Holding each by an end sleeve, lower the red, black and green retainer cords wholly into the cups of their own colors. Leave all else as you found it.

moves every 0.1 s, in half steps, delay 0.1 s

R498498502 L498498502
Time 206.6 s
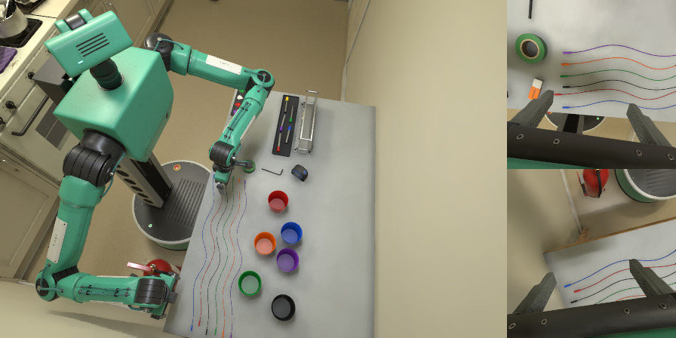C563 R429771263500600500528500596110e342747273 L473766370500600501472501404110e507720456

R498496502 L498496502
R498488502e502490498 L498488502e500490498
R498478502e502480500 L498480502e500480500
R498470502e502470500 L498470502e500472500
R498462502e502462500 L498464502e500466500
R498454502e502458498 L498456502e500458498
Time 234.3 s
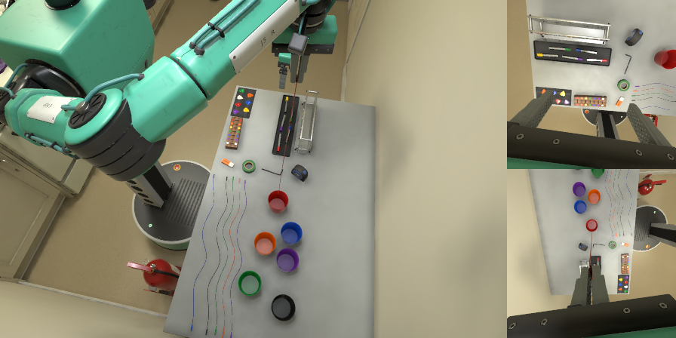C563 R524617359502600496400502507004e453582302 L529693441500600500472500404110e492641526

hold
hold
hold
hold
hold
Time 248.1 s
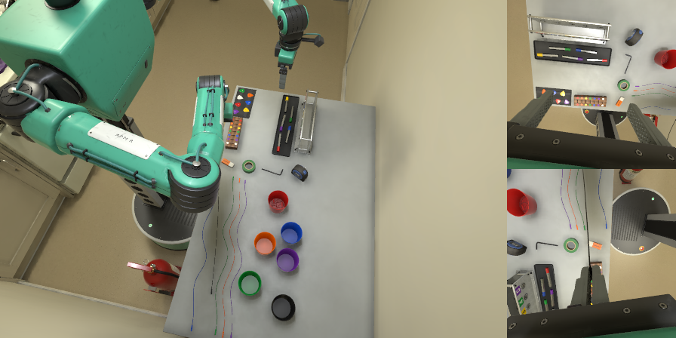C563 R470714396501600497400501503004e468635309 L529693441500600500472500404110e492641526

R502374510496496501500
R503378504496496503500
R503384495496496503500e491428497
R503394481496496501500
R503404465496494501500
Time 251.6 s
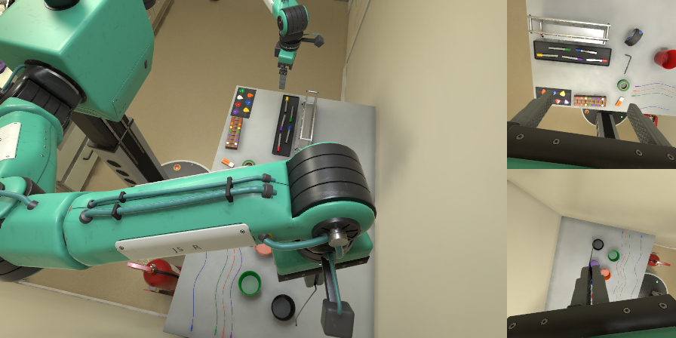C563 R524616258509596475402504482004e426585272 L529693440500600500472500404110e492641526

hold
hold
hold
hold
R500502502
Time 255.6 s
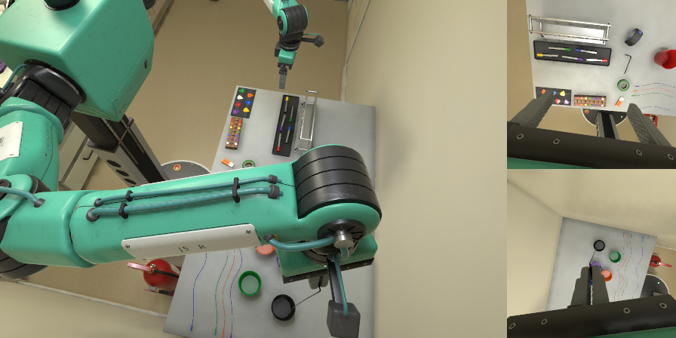C563 R524617258510596474402505482004e427585273 L529693440500600500472500404110e492641526

hold
hold
hold
hold
hold
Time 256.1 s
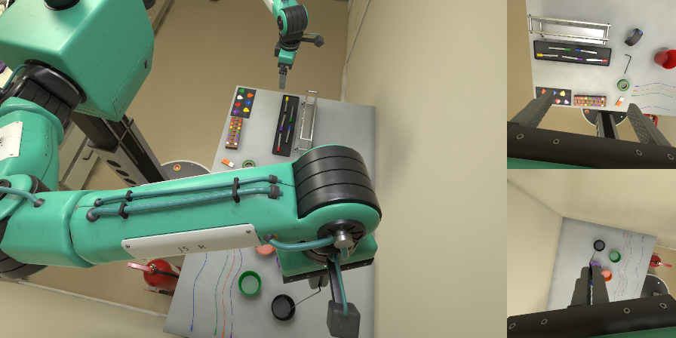C563 R524617258510596474402505482004e427585273 L529693440500600500472500404110e492641526

hold
hold
hold
hold
hold
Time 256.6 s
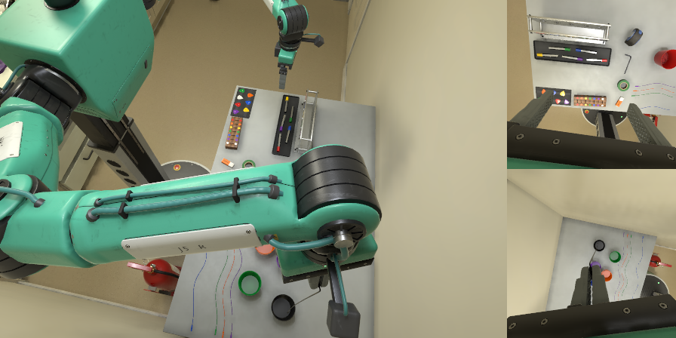C563 R524617258510596474402505482004e427585273 L529693440500600500472500404110e492641526

hold
hold
hold
hold
hold
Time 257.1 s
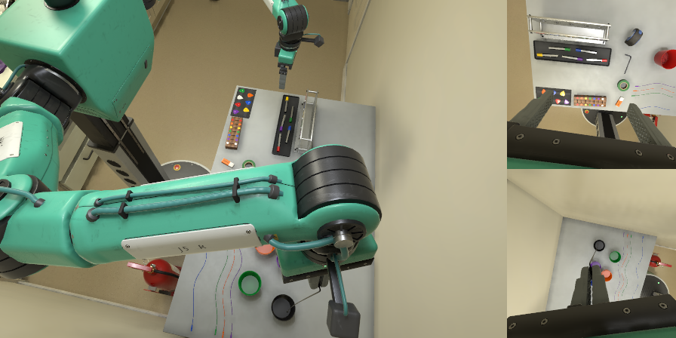C563 R524617258510596474402505482004e427585273 L529693440500600500472500404110e492641526

hold
hold
hold
hold
hold
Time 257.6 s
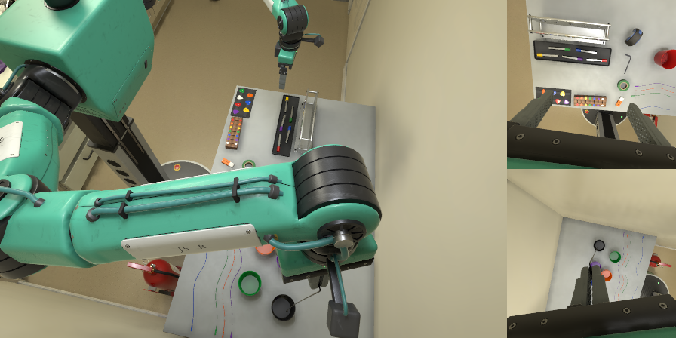C563 R524617258510596474402505482004e427585273 L529693440500600500472500404110e492641526

hold
hold
hold
hold
hold
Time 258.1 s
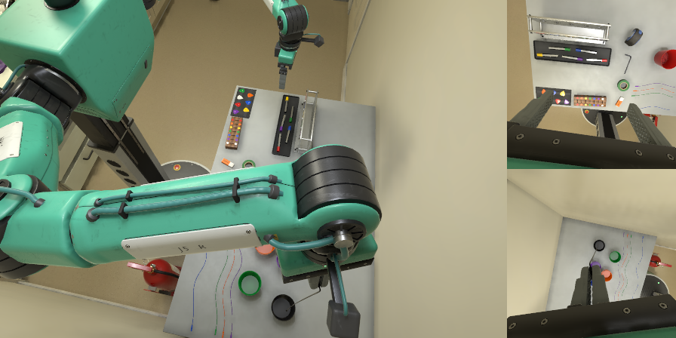C563 R524617258510596474402505482004e427585273 L529693440500600500472500404110e492641526

hold
hold
hold
hold
hold
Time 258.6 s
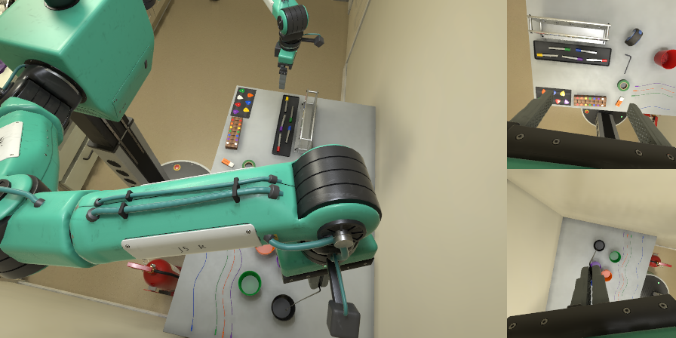C563 R524617258510596474402505482004e427585273 L529693440500600500472500404110e492641526

hold
hold
hold
hold
R498518498
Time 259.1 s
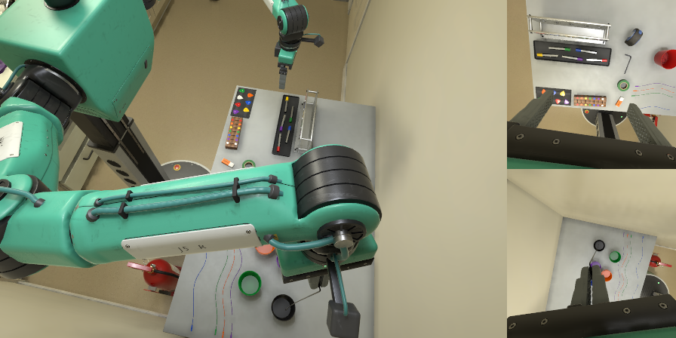C563 R524617258510596474402505482004e427585273 L529693440500600500472500404110e492641526

R499544496
R501570494500500498500
R503590491e499538482
R503600491502500498500e499540482
R501606494501500496500e501544482
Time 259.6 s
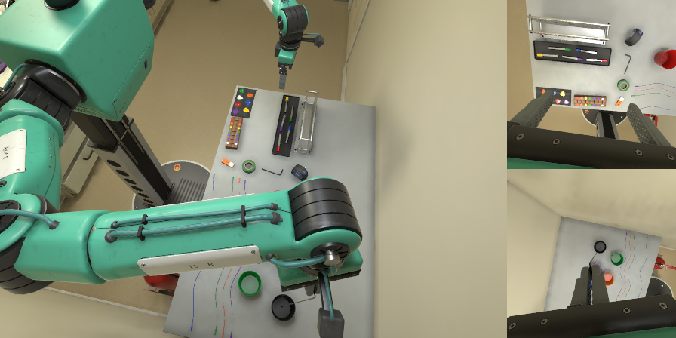C563 R525635257510596474402505481004e426592269 L529693440500600500472500404110e492641526

R499606496e501546484
R500606498e506546489
R500606498499500496500e507544491
R500608500e507546493
R498604500499500496500e511546494
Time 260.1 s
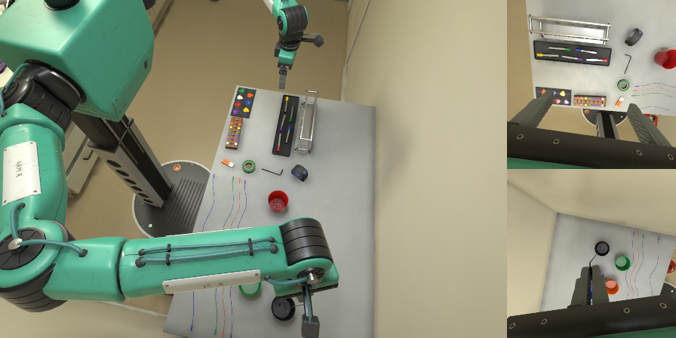C563 R526665256513596474402508481004e425604264 L529693440500600500472500404110e492641526

R498608500499500496500e512546496
R498604500499498494500e512544498
R498604502501498494500e512546500
R498604502501500494500
R500606500499500494500
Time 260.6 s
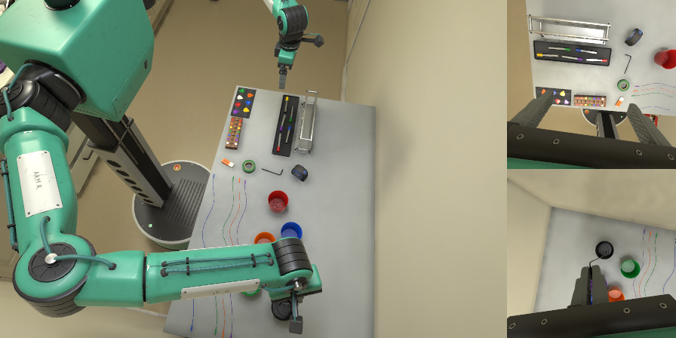C563 R526696256517595474403512480004e426616262 L529693440500600500472500404110e492641526

R500606500499500492500
R498608500500500490500e516552510
R498606500500498490500e518550511
R498604500498498490500e516554514
R498604500498500488500e517560516
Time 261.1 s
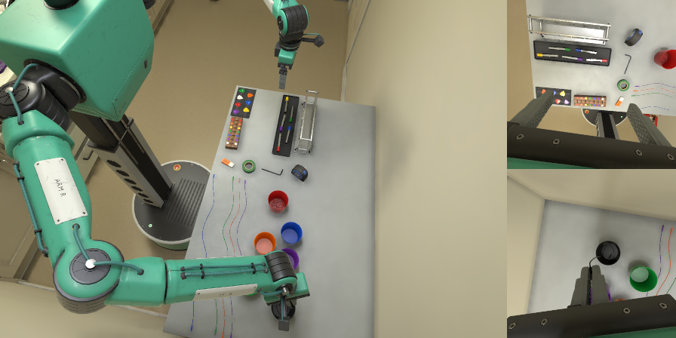C563 R526726255524594474404519479004e429630263 L529693440500600500472500404110e492641526

R500606502498500488500e522566521
R500606500498498490500e524566526
R498604500499498492500
R497604496499500492500
R497604494
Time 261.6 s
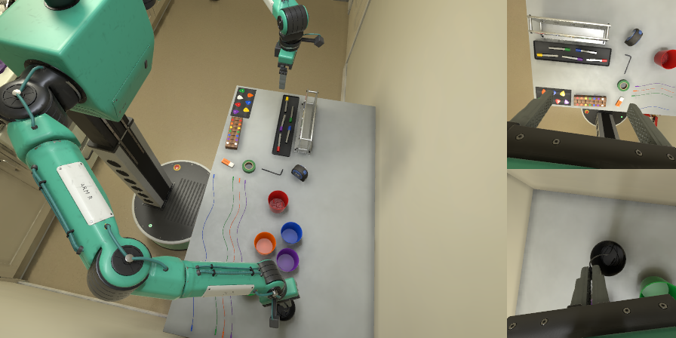C563 R526754255532591474406526478004e434647269 L529693440500600500472500404110e492641526

R496596490499500496500
R496588488
R504576485500500498500
R510564486
R511546490
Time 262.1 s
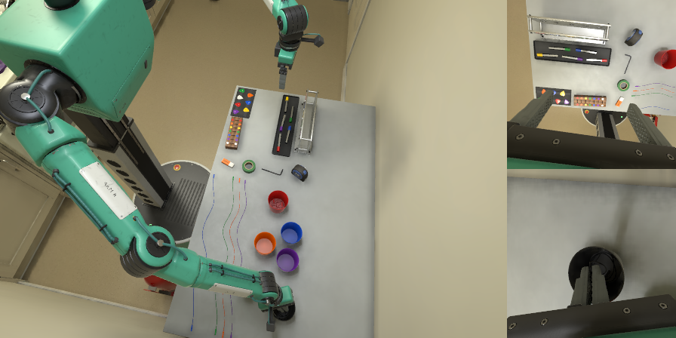C563 R527780252534590474407529478004e438669281 L529693440500600500472500404110e492641526

R511532492
R501522496500500500500
R488512502
R490500504e508510525
Re506504515
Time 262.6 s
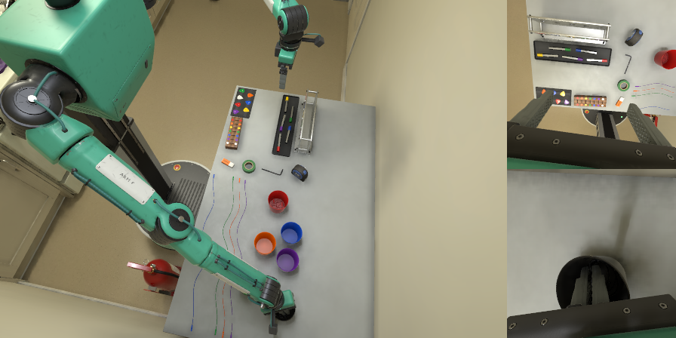C563 R529790250534590474407529478004e445684302 L529693441500600500472500404110e492641526

R495492505
R492492501e500498502
hold
R493494505
hold
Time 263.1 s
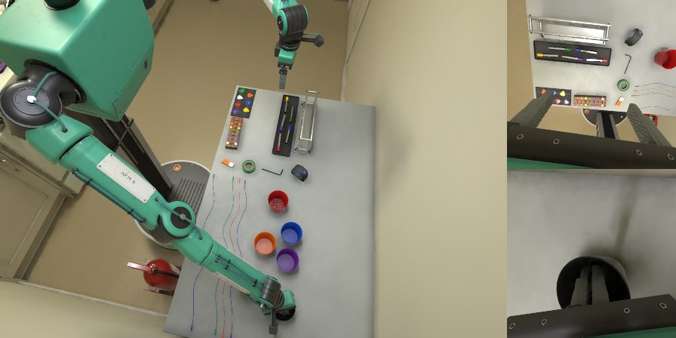C563 R529790250534590474407529478004e445685303 L529693440500600500472500404110e492641526

hold
hold
R492494503500500500512
hold
hold
hold
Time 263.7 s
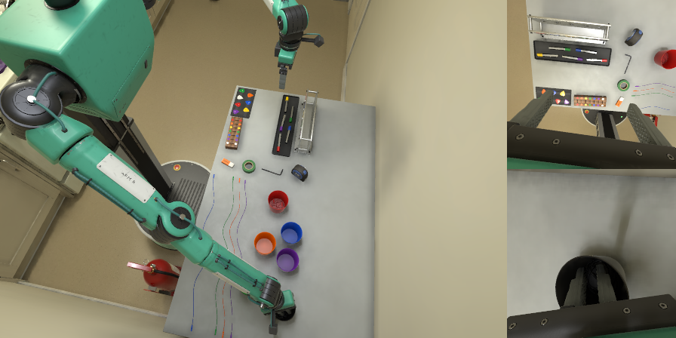C563 R529790250534590474407529478016e445684303 L529693440500600500472500404110e492641526

hold
hold
hold
hold
hold
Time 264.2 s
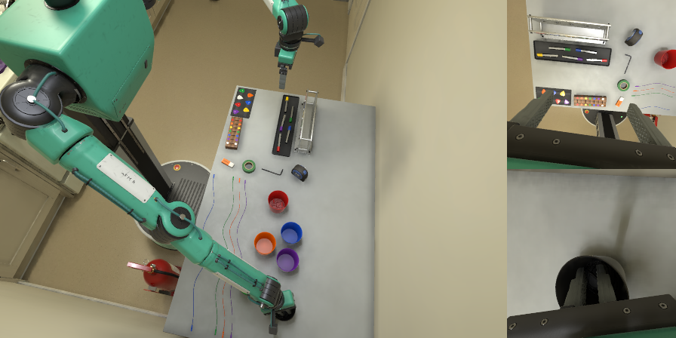C563 R529790250534590474407529478016e445684303 L529693440500600500472500404110e492641526

hold
R501476504500500498500
R495464507
R481458509
R473446519500500500500
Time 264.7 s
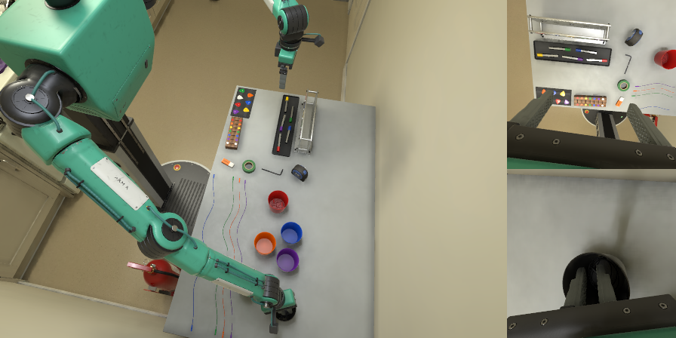C563 R529786251535590474407529478016e442678292 L529693440500600500472500404110e492641526

R469428523
R464424538
R458424555
R457442574502502502500
R460466589505504503500
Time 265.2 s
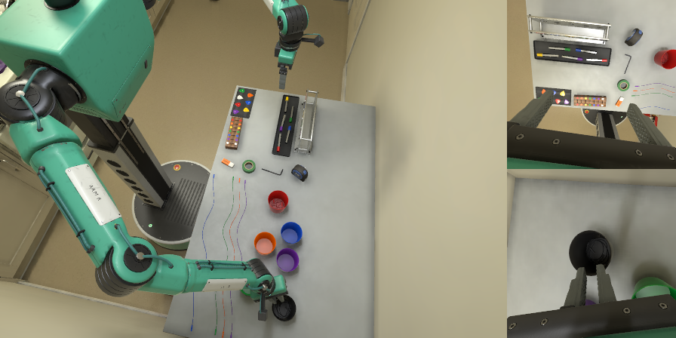C563 R519768261535590474407529478016e434655271 L529693440500600500472500404110e492641526

R463486599507504507500
R466494603509504509500
R464498605512504512500
R464500603512504514500
R462500603512504514500e523504519
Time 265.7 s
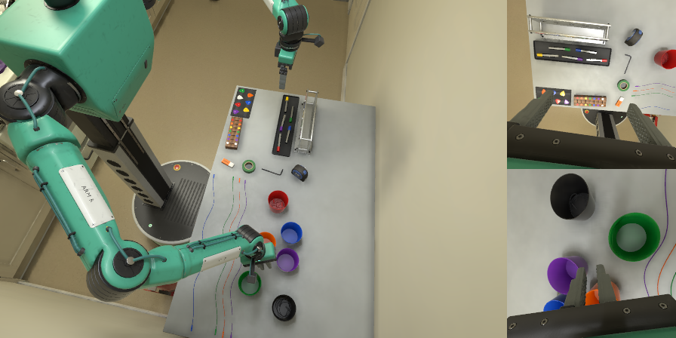C563 R509766289526594480404523485016e432651268 L529693440500600500472500404110e492641526

R462500603515504516500e525504520
R464498605515504518500e528508524
R462500603515506518500e528510526
R462500603513506516500
R461500601512504514500
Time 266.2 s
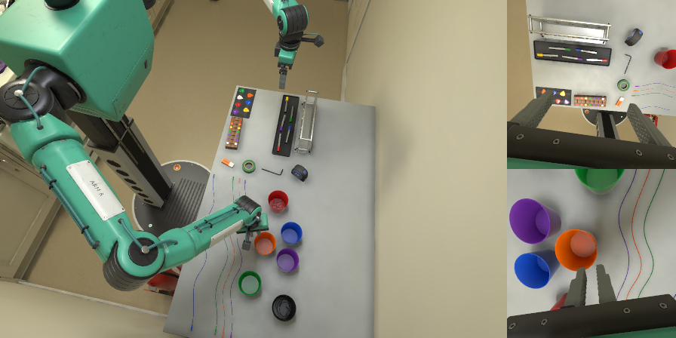C563 R501766315512599491401511491016e438653273 L529693440500600500472500404110e492641526

R461498601510504513500
R463498601508504511500
R463500601507504507500e528522538
R463500599505506505500e531520542
R463500597e532520546
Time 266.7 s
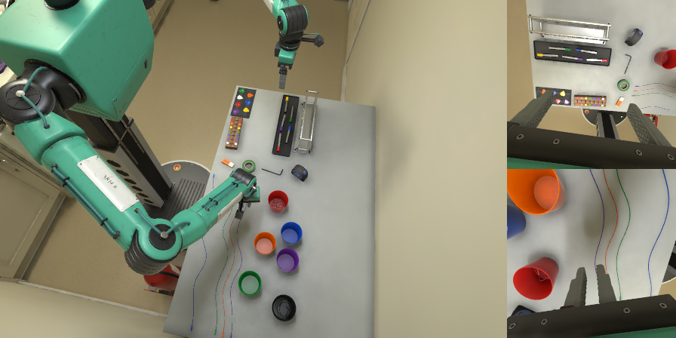C563 R490766346501600500400501497016e445658282 L529693440500600500472500404110e492641526

R463500599500504500500
R463500597500506500500
R463500597502506500500
R464512595502504500500
R467530588500504500500
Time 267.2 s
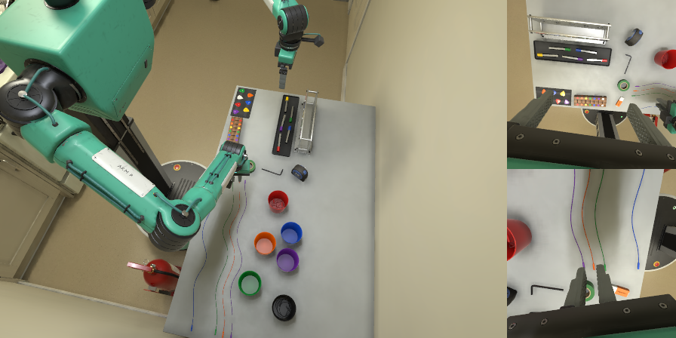C563 R481767373500600500400500502016e453665295 L529693441500600500472500404110e492641526

R473552569500506500500e512548565
R481572548e501550557
R490570524500502500500e492544542
R495552507
R498530498
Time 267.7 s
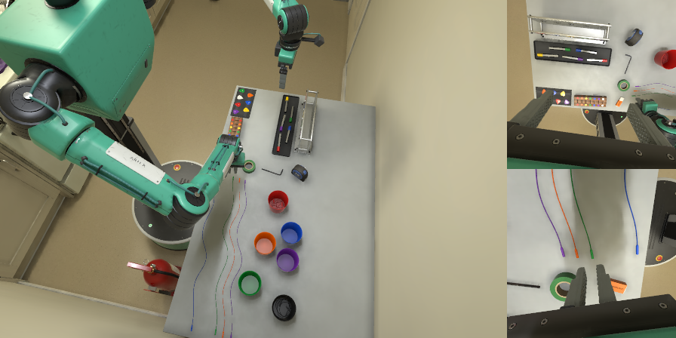C563 R476783388500600500400500505016e455678311 L529693441500600500472500404110e492641526

hold
R498500498
hold
hold
hold
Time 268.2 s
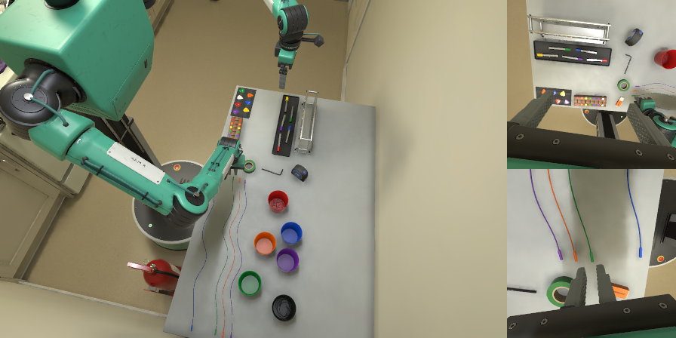C563 R476786388500600500400500505016e454680313 L529693441500600500472500404110e492641526

hold
R497496496
hold
hold
R497514496
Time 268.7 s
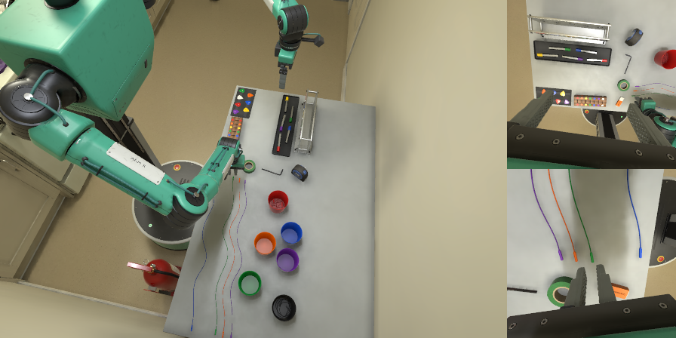C563 R476785387500600500400500505016e454680312 L529693441500600500472500404110e492641526

R497530494
R495542495
R495546495
R497538494
R497524496
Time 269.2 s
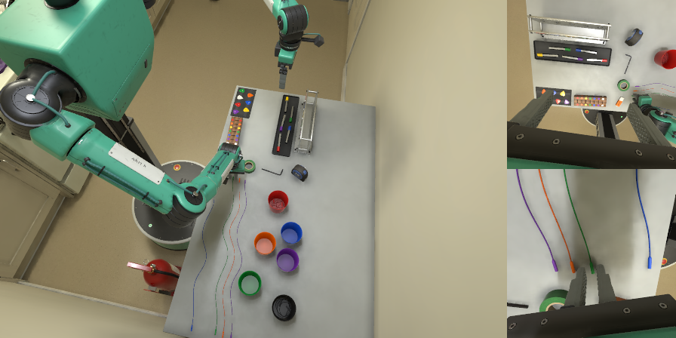C563 R476795386500600500400500505016e451685315 L529693441500600500472500404110e492641526

R498512500
hold
hold
R496498501502500500484
hold
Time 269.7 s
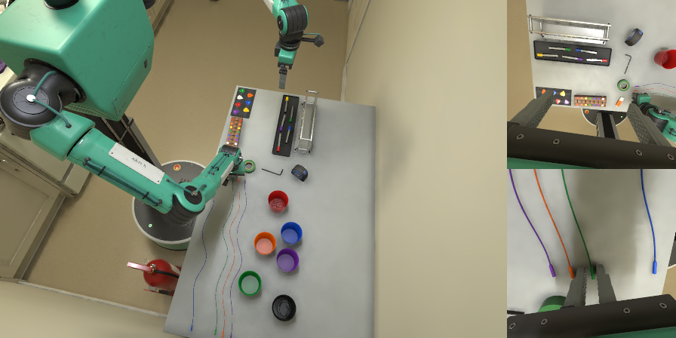C563 R476798386500600500400500505015e450687316 L529693441500600500472500404110e492641526

R498500498
hold
hold
hold
R498470498e513480492
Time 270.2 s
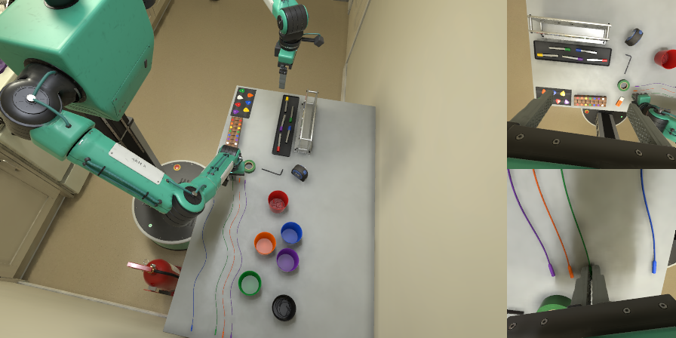C563 R476798386500600501400500505004e450687316 L529693441500600500472500404110e492641526

R498438500
R499416504
R499406508498500500500
R500394514
R501386518496500503500e531440491
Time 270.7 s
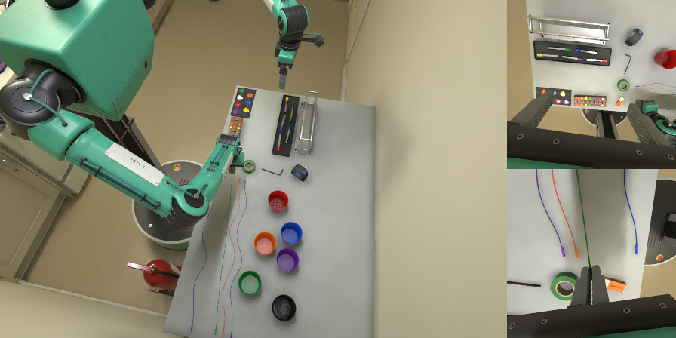C563 R476778388500600500400500505004e454678310 L529693440500600500472500404110e492641526

R501380518e534434497
R501378516496500503500
R500374512495500505500
R500372510495500505500
R499370508495500505500e525430502
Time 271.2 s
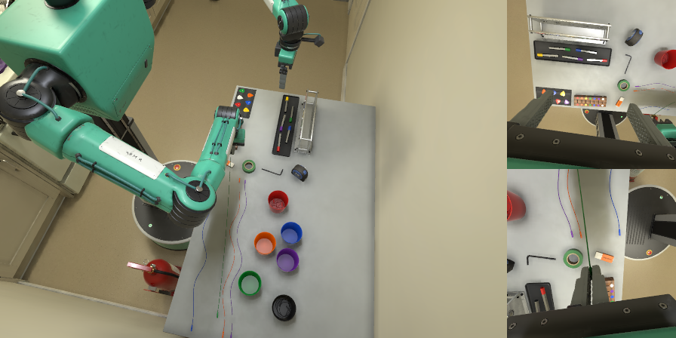C563 R477745392498600496400498505004e462661308 L529693441500600500472500404110e492641526

R497370507495500505500e525422506
R496370503492502503500
R498370498492502503500
R497372494493500505500
R494378491493500505500
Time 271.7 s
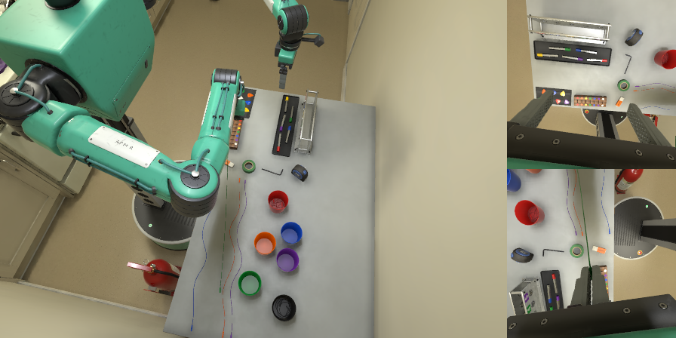C563 R478709393495599490400495507004e467640308 L529693441500600500472500404110e492641526

R493382483492500503500
R494388473492502503500e494428487
R494396460493502505500
R493404446492502503500
R493418428492500503500e468434454
